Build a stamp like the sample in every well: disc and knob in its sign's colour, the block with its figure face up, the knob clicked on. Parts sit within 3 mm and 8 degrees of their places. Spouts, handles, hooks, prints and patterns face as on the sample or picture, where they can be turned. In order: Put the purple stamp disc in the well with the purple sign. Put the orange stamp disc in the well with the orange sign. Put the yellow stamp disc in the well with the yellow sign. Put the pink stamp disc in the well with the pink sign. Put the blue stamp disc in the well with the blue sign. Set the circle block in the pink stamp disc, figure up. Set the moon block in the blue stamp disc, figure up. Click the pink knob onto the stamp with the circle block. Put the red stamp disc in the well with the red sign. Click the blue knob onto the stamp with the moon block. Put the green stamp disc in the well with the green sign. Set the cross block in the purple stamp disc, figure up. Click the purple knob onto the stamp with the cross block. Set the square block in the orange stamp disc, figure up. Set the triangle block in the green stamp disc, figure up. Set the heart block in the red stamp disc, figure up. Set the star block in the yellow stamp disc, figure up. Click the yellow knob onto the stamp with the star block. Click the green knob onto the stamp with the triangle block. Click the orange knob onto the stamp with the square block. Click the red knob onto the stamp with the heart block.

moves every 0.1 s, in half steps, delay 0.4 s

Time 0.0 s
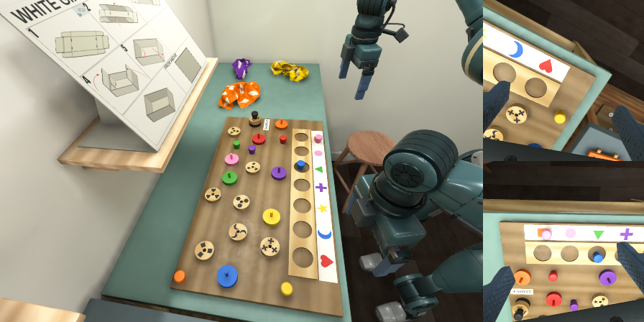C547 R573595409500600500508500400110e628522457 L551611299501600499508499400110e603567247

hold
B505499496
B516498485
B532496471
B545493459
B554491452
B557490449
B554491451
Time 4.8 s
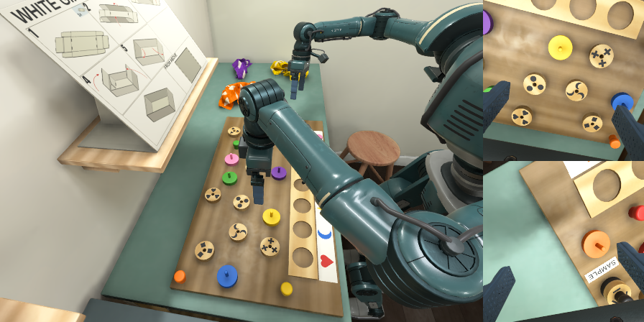C547 R547632460496598478460479411110e624581487 L505611337500600499484499401110e543566274

R468494475514486500500e454484485
R474492482514488500500e460486485
R478492486512490502500e468486487
R484494490510492502500e478488492
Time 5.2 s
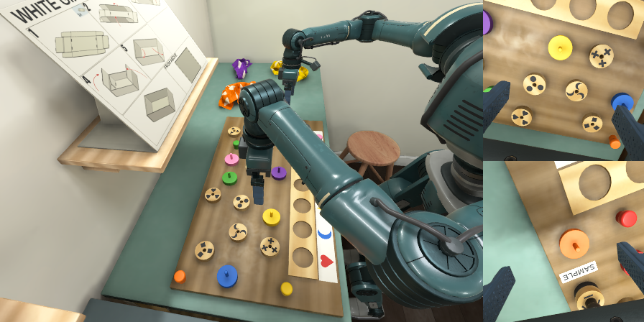C547 R538632452500599488474489404110e610581483 L505612337500600499484499401110e543567274

R490496494506494500500e484490494
R494498498
R496498500
hold
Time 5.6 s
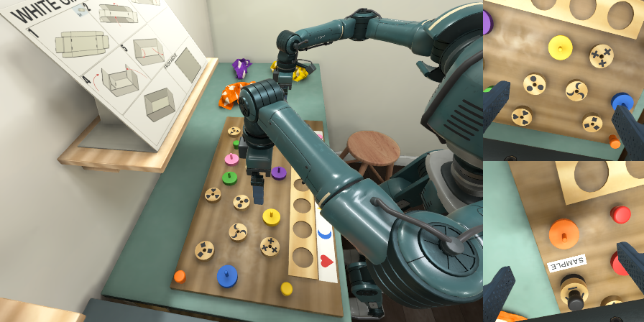C547 R532631448500600498482498402110e601577480 L505611337500600499484499401110e543566274

hold
R502502500500500502460 L502500502500500500460
R502516498500500502460 L508500518500500500460
R502532498500500500460 L515502538502500500460
R500552500500500500460 L527504569502500500460
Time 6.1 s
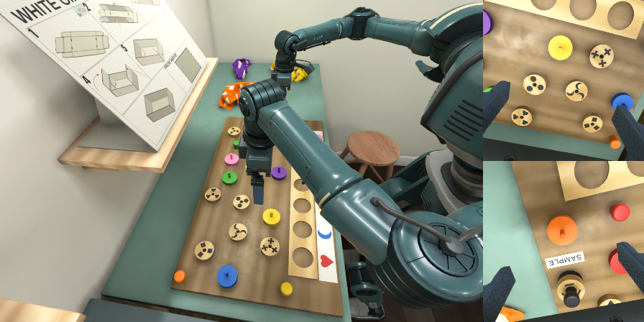C547 R531630448500600500484500401110e599576479 L505611337500600499484499401110e543567274

R500564500500500500460 L536510589500500500460
R502556500500500500460 L540518601500500500460
R502538500500500500460 L540528601500500500460
R500518500500500500462 L538542597500500500460
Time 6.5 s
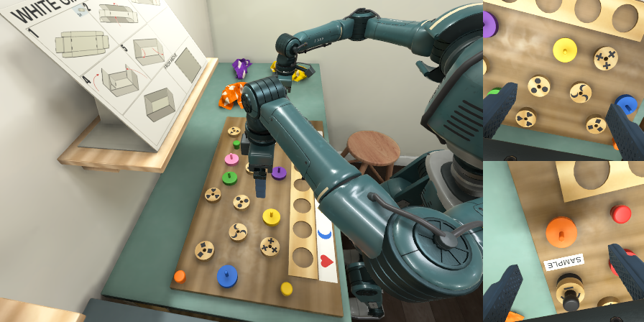C547 R532634447500600500484500401088e600577479 L507612341500600500484500401091e542567276

L536556589500500500468
L531574577
L525586562
L515590540
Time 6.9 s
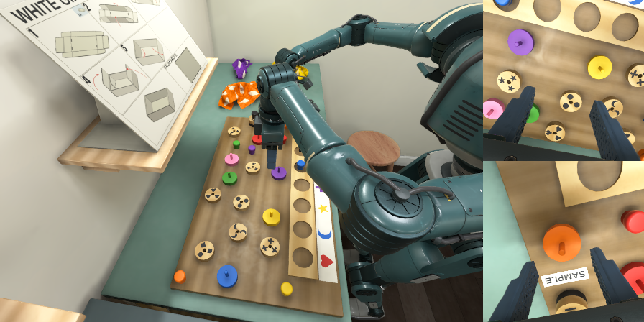C547 R532645447500600500484500401052e600581479 L514615361500600500484500401055e539568291

L510588524
L504568510
L502544504
L500520500
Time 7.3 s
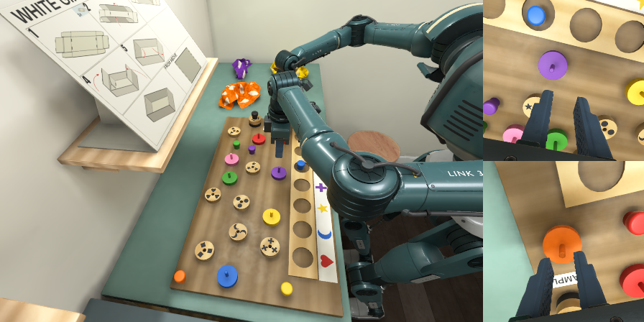C547 R532645448500600500484500401023e599581479 L521630377500600499484499401023e540575305

hold
hold
hold
hold
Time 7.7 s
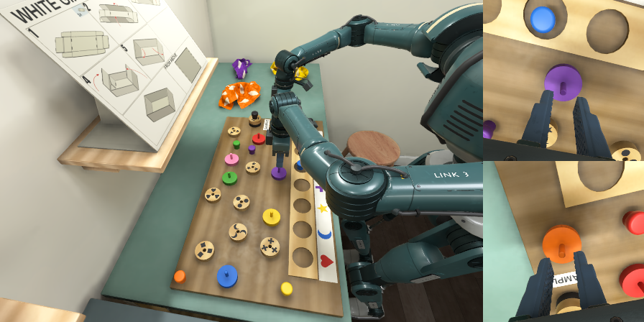C547 R532645447500600500484500401023e599581479 L522645381500600500484500401023e541582309

R502518500 L498518500
R504536502 L498536500
R504544502 L500542500
R502536500 L500536500
R500524500 L500524500
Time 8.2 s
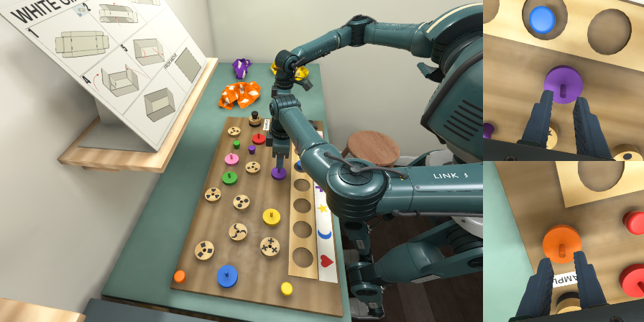C547 R532646448500600500484500401023e600582479 L522647381500600500484500401023e541583309

R500512500500500502477 L500512500500498500477
R500504500
R500502500500500500500 L502502500
hold
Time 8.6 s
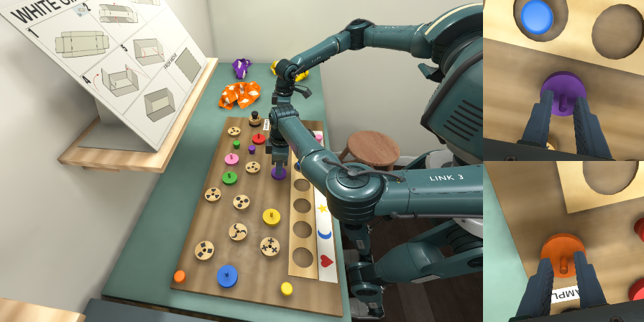C547 R532654448500600500484500401023e600584478 L522654381500600500484500401023e542587310

hold
hold
hold
hold
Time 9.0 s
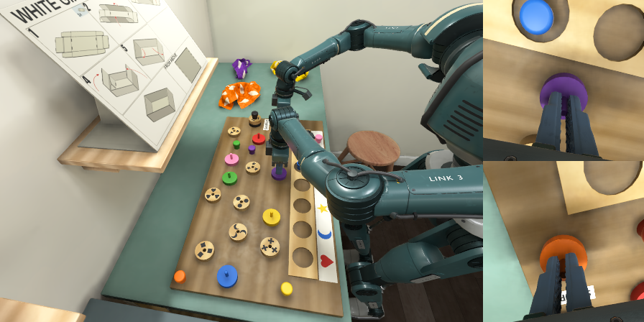C547 R532655448499600500484500401006e600585478 L522655381500600500484500401006e542587310

R500486500 L500482498
R504470496 L506462494
R518452480 L530446479
R535448463 L555444459
R551458445 L569462449
R559476435 L569486449500500500500
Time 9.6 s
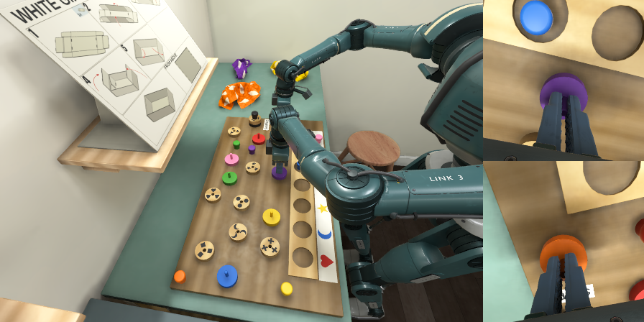C547 R532653448500600500484500401006e600585478 L522652380500600500484500401006e542587309

R555492439 L551506463
R547502449 L530514479
R533508465 L514510490
R518512478 L504504496
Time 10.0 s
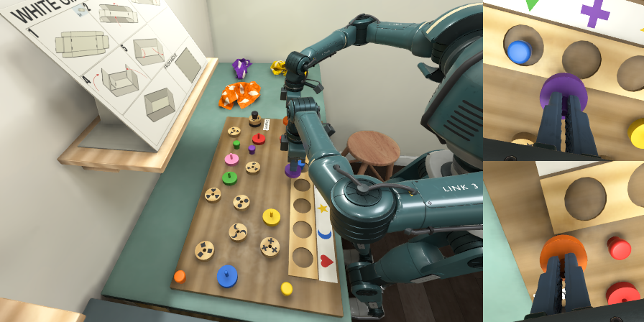C547 R541643439499600500484500401006e603581480 L534643372500600500484500401006e540582299

R506508490
hold
R500500500
hold
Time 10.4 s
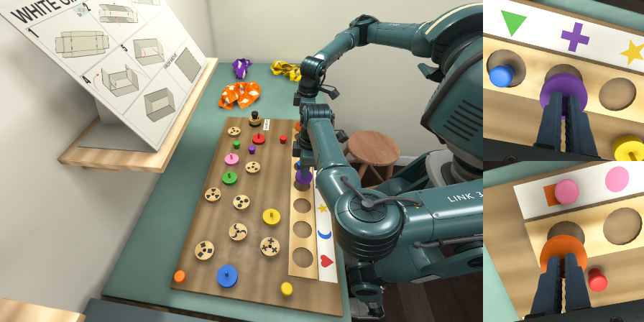C547 R549644429499600500484500401006e604582481 L540645368500600500484500401006e541583293

R500504500 L500504502
R500520500 L500520500
R500538500 L500536500
R500538500 L500538500
R500528500 L500528500
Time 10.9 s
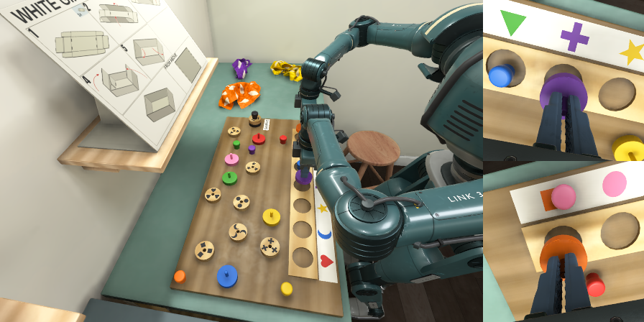C547 R550645428500600500484500401006e603583480 L540645368500600500484500401006e541583293

R500518500 L500518500
R500514500 L500514500
R500510500 L498512500
R500508500 L498508500
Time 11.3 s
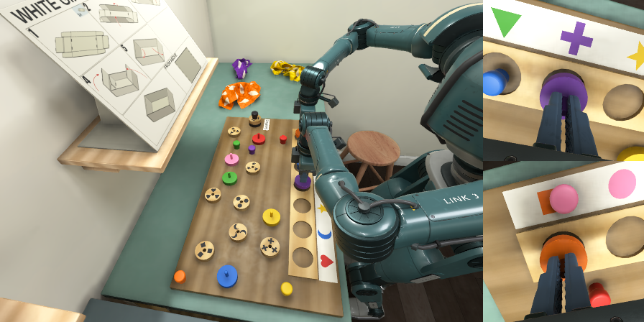C547 R550651428500600500484500401006e603585480 L540652368500600500484500401006e541586294

L500504500
hold
R500500500
hold
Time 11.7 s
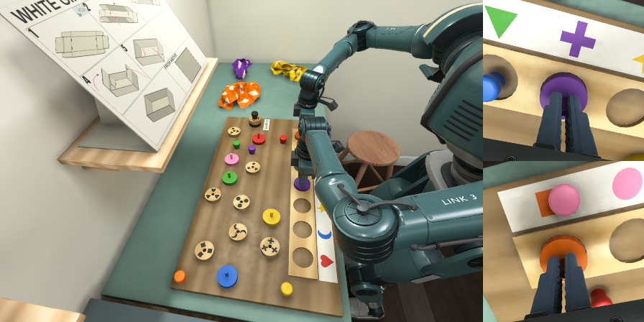C547 R550654428500600500484500401006e603586479 L540655368500600500484500401006e542588294

R500500500500500500514 L500502500500500500514
L500500500
R500498500
R500496500 L500498500
R500494500 L500494500
R498480498 L500480498
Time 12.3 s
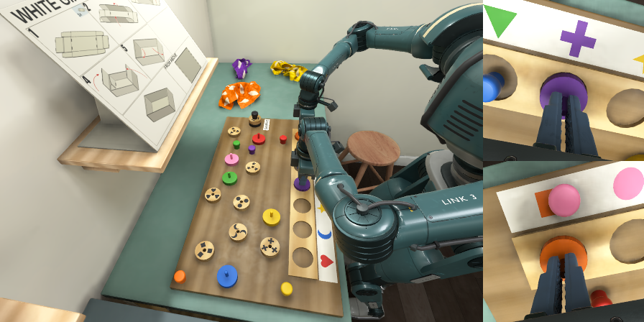C547 R550655428500600500484500401006e603586479 L540655368500600500484500401007e542588294

R490462496500500502500 L496468496
R460454483500500504500 L480458480
R425456471502500508503e441488471 L463454459500500500503
R403472460502500508500 L443470439
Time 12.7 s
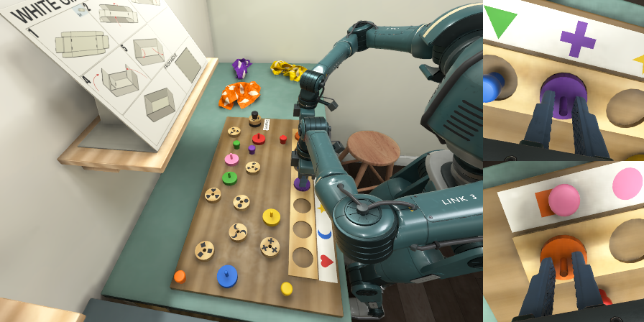C547 R550654428500600500484500401020e603586480 L540654368500600500484500401020e542588294

R395488458502500508500 L433488429
R393498458502500508500 L427498427
R391498458502500510500 L429500427
R391500456502500510500 L437502433
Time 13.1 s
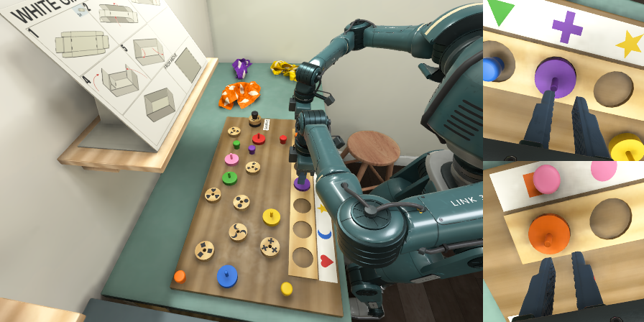C547 R542645425496600501484500401020e597584477 L536646364499600500484500401023e541583289

R391502456502500510500 L445504443
R391502456502500512500 L461508459
R393502458500500512500 L478512476
R399502460500500510500 L490510490
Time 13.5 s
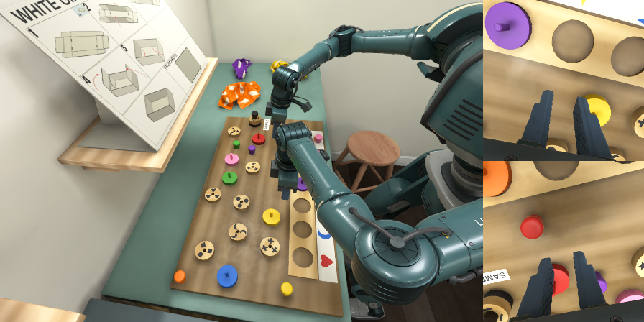C547 R519644416491600502484500401023e581585464 L521644348500600500484500401023e543581277

R409504464502500508500
R434508475502500508500 L500500500
R460514487
R482512496
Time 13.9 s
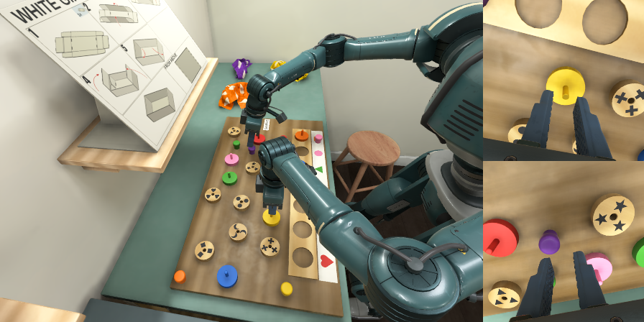C547 R496644407484599503484500401023e568584446 L513646339500600500484500401023e545581272

R494506498
hold
hold
R500516504 L502516500
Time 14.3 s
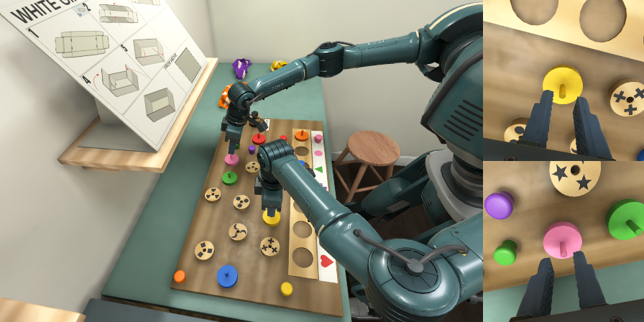C547 R482645401480598503484500401023e561584430 L512646339500600500484500401023e545581272

R498532504 L502532500
R498538502 L502538500
R500530500 L500532500
R500520500 L500520500
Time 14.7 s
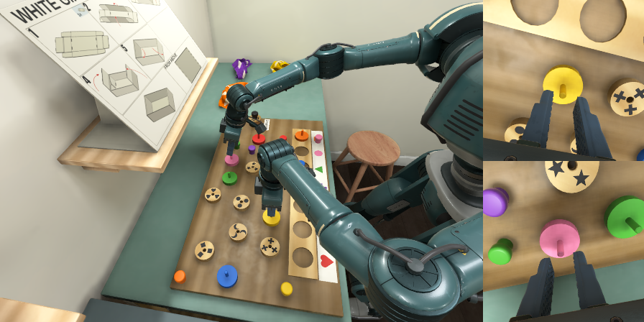C547 R481646401479598503484500401023e561584428 L512647339500600500484500401023e545581272

R500510500500500500477 L500510502500500500477
R500504500 L500504500
R500502500 L500502500
hold
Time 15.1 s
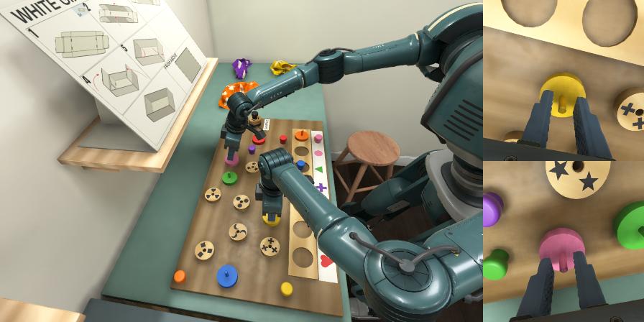C547 R481653401479598503484500401023e561587427 L513654339500600500484500401023e545584273

hold
hold
R502484502 L500486500
R508466502 L504470502
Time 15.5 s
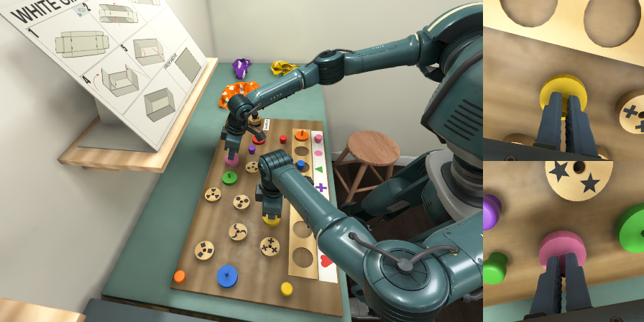C547 R481654401479598503484500401006e561588426 L513655339500600500484500401006e545584273

R532452505 L524454508
R564452507 L546448519
R588462512 L567458527
R602478514 L579474532
R608492512 L577492531
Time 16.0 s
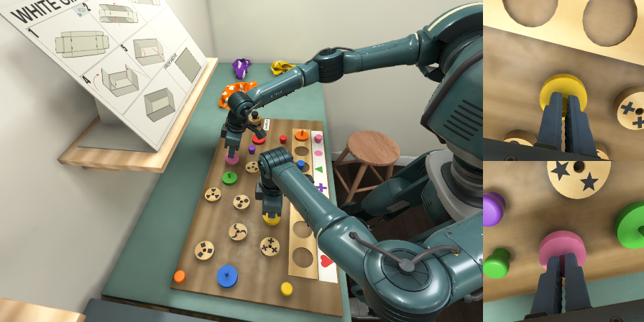C547 R481651402479598503484500401006e562586428 L513652339500600500484500401005e545583273

R608498512 L567502527
R610500512 L548508519
R610502514 L528512511
R610502512 L512510504
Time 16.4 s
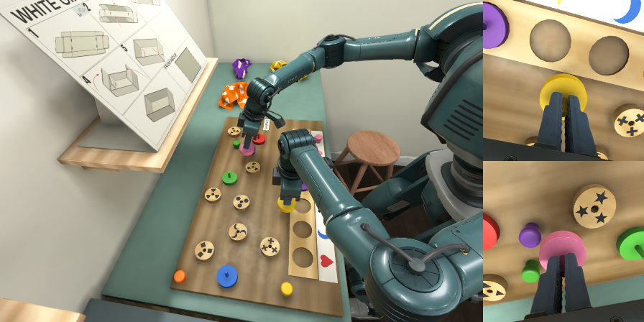C547 R498643403478598503484500401006e569584448 L526643344500600500484500401005e545580272

R608502512
R598502512
R584506510
R560510507
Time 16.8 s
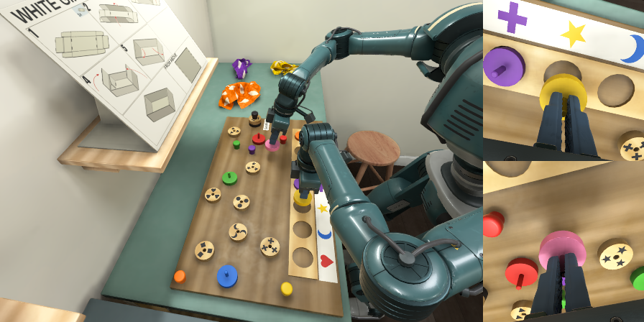C547 R521642406479598504484500401006e579584463 L536644348500600500484500401006e544582274

R536512505
R516510500
hold
hold
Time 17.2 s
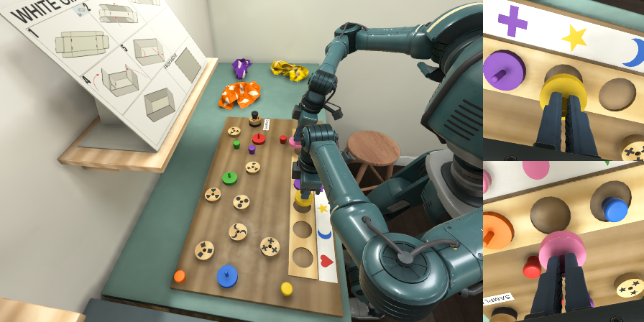C547 R541643408479598503484500401006e590584472 L537645349500600500484500401006e544582274

hold
R500518502 L500520500
R498536502 L502538500
R498538500 L502538500
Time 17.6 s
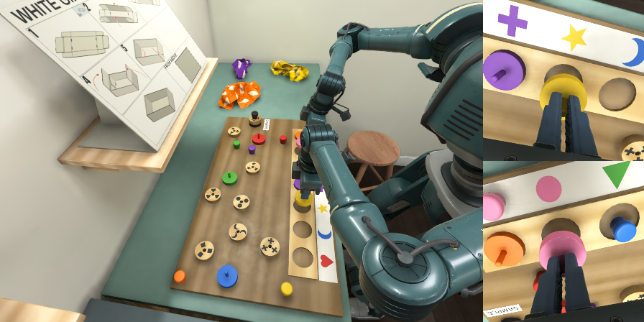C547 R546644409479598504484500401006e592585473 L537645348500600500484500401006e544582274

R500528500 L500528500
R500518500 L500520498
R500514500 L500514500
R500512500 L498510500
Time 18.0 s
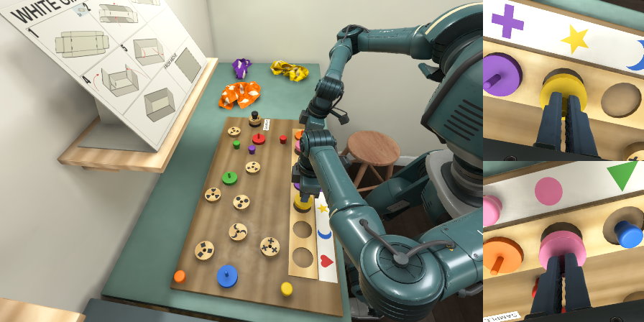C547 R546649409480598504484500401006e592587473 L537650348500600500484500401006e544584275

R500508500 L500508500
R500504500 L500504500
hold
hold
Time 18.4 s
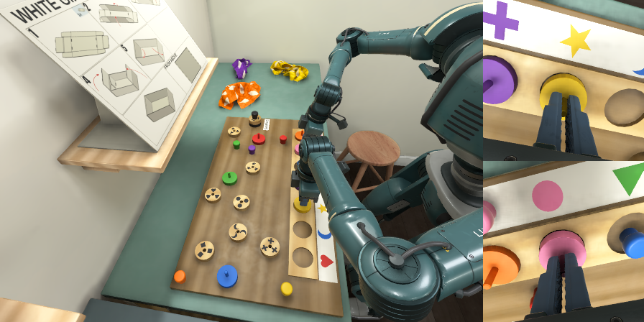C547 R546653409479598504484500401006e592589472 L537654348500600500484500401006e545586275

hold
R500498500500500500514 L500500500500500500514
hold
R500496500 L500498500
R500494500 L500494500
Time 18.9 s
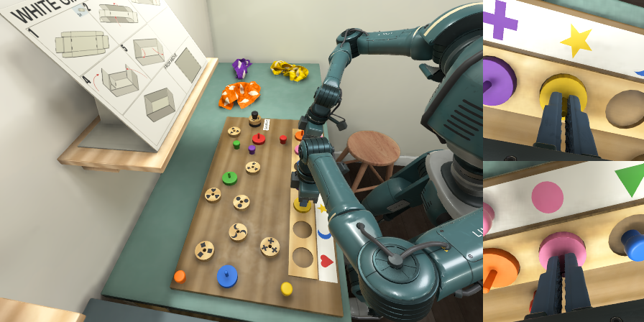C547 R546654409479598504484500401006e592589472 L537655348500600500484500401006e545587275

R500480500 L500480500
R496466496500498502500 L496466496
R474462476500494502500 L478456480500498500500
R449468451500490502540 L457456461500496500503
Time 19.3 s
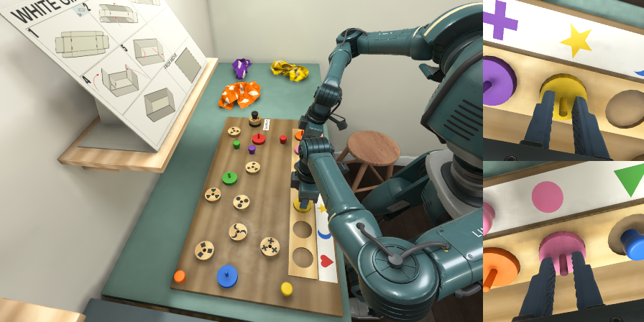C547 R546654409479598504484500401020e592589472 L537654348500600500484500401020e545587275

R429482433500488502540 L437472445502494500500
R421494424500488502540 L425488433500494500500
R421498422500486502534 L421498428500494500500
R421500422500486504500 L421500430500494500500
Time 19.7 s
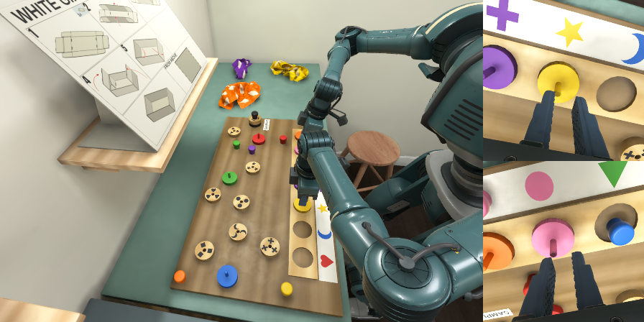C547 R542647406478598503487500401020e590587471 L534647346500600500485500401020e545584273

R419500422500486504500 L421500430500492500500
R421500422500486504500 L421500430500492500500
R421500422500486504500 L421500430500494500500
R421500424500486504500 L421500430498494502500
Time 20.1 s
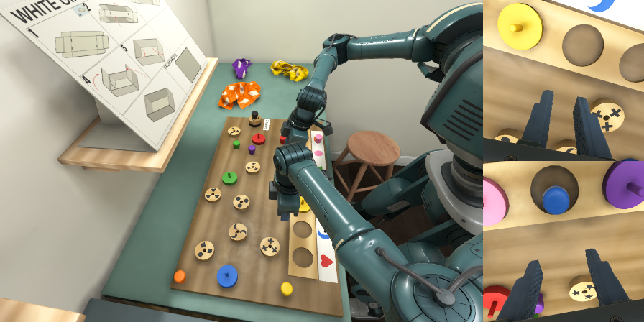C547 R526646390477597501496500400052e576588457 L518644332500600500490500401023e548580264

R419502422500486504500 L421500430498494502500
R419506424500488504500 L423500433500494500500
R427516431500488504500 L431502439500494500500
R437522441498488504500 L441504445500494502500
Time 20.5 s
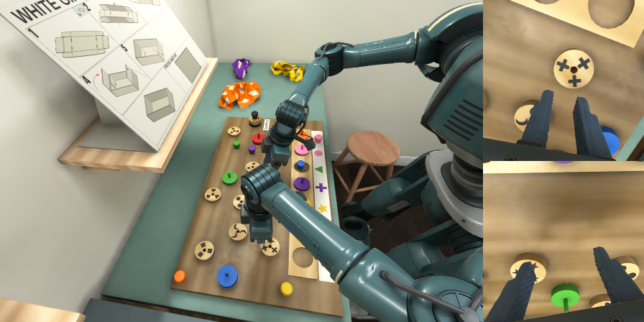C547 R509646373475597499507500400063e565587439 L502644317501600500495500400023e550579260

R459528463498492504500 L459508461500496502500
R480528482500496504500 L474512478
R492518496500498502500 L488508492498498500500
R496506500
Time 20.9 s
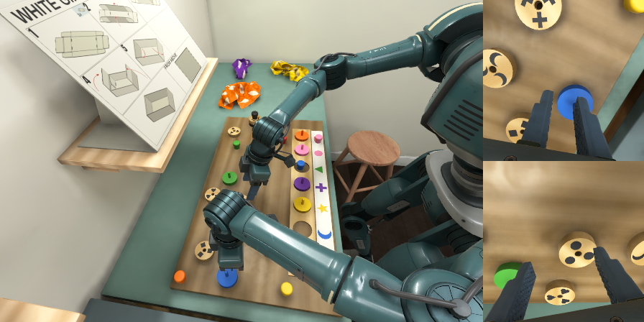C547 R493648358474596496516500401063e560586417 L486645303501600500500500400023e549579262

L500500500
hold
hold
hold
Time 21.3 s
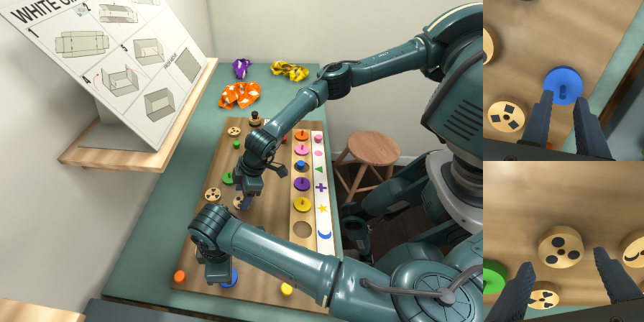C547 R489652354473596495519500402063e560588406 L481646299501600500501500400023e547580265

R500512500 L500516500
R500524500 L500532500
R500528498 L500538500
R500522500 L498532500
R500514500 L500522500
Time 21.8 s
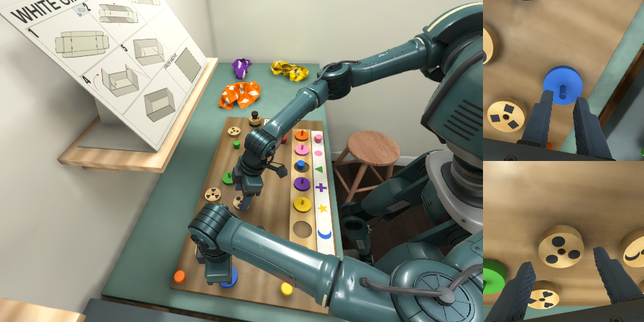C547 R489652354473596495519500402063e560588406 L481647299500600500501500400023e547580265

R500508502500500500460 L500510502500500502477
R500506500500500500460 L500504502
R500504500500500500460 L500504500500500500500
R500502500500500500460
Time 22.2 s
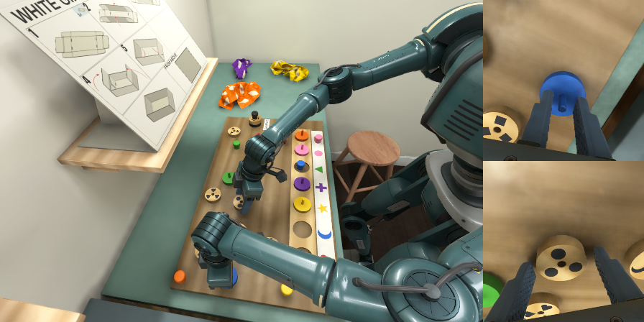C547 R489657354473596495519500402063e561590404 L481654298501600500502500400023e547583267

R500500500500500500490
R500500500500500500490
R500500500500500500490
hold
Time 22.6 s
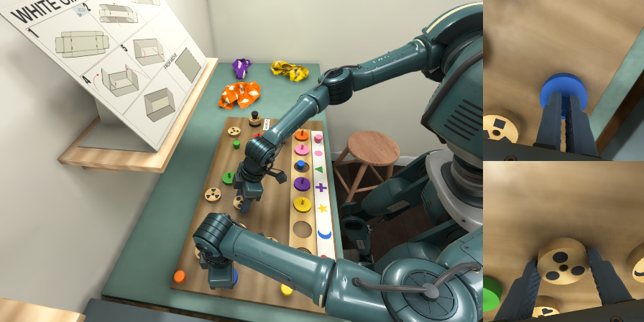C547 R489658354472596495519500402050e561591404 L481655299500600500502500400006e547583267

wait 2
R500482502 L502486500
R504462506500502500500 L506470502
R522442522500508500500 L526452514500502500500
R543434541500512500500e496482588 L549448529500504500500
R563444561500512500500 L569458541500504500500
R575462571500514498500 L581474548500504498500
